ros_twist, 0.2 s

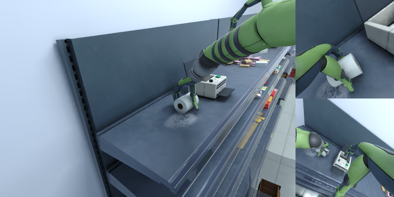R 496 -162 313, 0 0 -100, 100 0 0, 118, tips 15 -28 141, 23 110 144, 6 110 144. L 688 -16 27, 1 0 -100, -100 9 -1, 78, tips 15 10 145, 23 -84 144, 6 -83 144. Camera 336 584 384, 65 -64 -41, -73 -67 -10

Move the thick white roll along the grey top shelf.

right_twist: {linear: {x: -0.002, y: 0.000, z: 0.001}, angular: {x: 0.00, y: 0.00, z: 0.00}}
right_gripper: {position: 0.118}
right_thumb: {thumb_x: 0.000, thumb_y: 0.000, thumb_z: 0.000}
right_index: {index_x: 0.000, index_y: 0.000, index_z: 0.000}
right_middle: {middle_x: 0.000, middle_y: 0.000, middle_z: 0.000}
left_twist: {linear: {x: 0.000, y: 0.000, z: 0.000}, angular: {x: 0.00, y: 0.00, z: 0.00}}
left_gripper: {position: 0.073}
left_thumb: {thumb_x: -0.003, thumb_y: 0.031, thumb_z: 0.007}
left_index: {index_x: 0.000, index_y: 0.036, index_z: 0.004}
left_middle: {middle_x: 0.000, middle_y: 0.005, middle_z: -0.003}
